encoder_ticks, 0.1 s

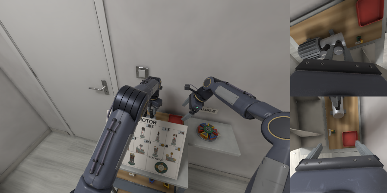R joints 3 50 24 62 -14 71 -73, 602 -76 211, -1 42 -91, 100 0 -1, 110. L joints -29 59 -36 61 11 69 158, 608 116 152, 0 0 -100, -43 -90 0, 30. Torso joints 584. Base. Camera 58 21 748, 74 19 -64, 25 -97 0
2088,2616,2320,2749,1886,2854,1217,110,1723,2714,1640,2742,2172,2834,3843,30,584,0,0,2048

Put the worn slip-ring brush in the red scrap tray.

2088,2615,2320,2750,1886,2853,1217,110,1688,2738,1550,2738,2256,2851,4003,0,584,0,0,2048
